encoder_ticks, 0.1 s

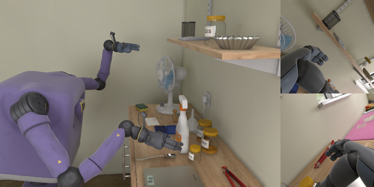R joints 43 30 -32 110 -12 -75 130, 661 -263 133, 86 34 -38, 36 -93 -2, 73, tips 17 -4 106, 26 84 106, 7 84 106. L joints 70 49 1 113 87 -75 100, 500 276 481, 19 -98 -1, -97 -19 16, 83, tips 17 11 104, 26 -92 107, 7 -92 107. Torso joints 259. Camera 472 -1153 597, 6 96 -27, 100 -6 -2
2534,2390,1684,3297,1909,1198,3525,73,17,-4,106,26,84,106,7,84,106,2849,2602,2056,3328,3034,1194,3188,83,17,11,104,26,-92,107,7,-92,107,259

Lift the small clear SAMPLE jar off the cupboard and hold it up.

2543,2321,1640,3204,1825,1183,3556,73,17,-5,106,26,85,107,7,85,107,2845,2602,2057,3329,3034,1195,3187,83,17,11,104,26,-92,107,7,-92,107,261
